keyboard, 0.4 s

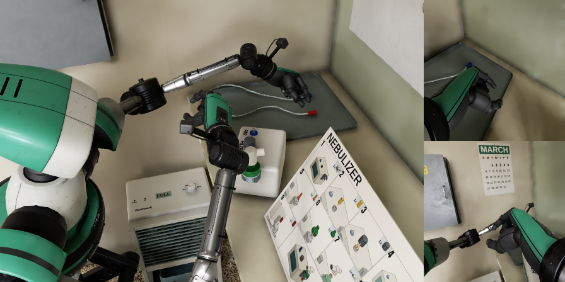R -89 588 838, -60 44 67, 41 -55 73, 14, tips 15 27 125, 16 67 126, 6 43 74, -10 40 66, -22 39 60. L 229 754 1083, 50 68 -54, -54 -24 -80, 18, tips 15 -24 125, 15 -70 126, 7 -44 74, -10 -41 66, -22 -39 60. Base. Camera 867, -4 64 77, 100 7 0

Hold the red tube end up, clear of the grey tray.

R> x1 L> d9 f10 w28 i7 q15 j1 x1
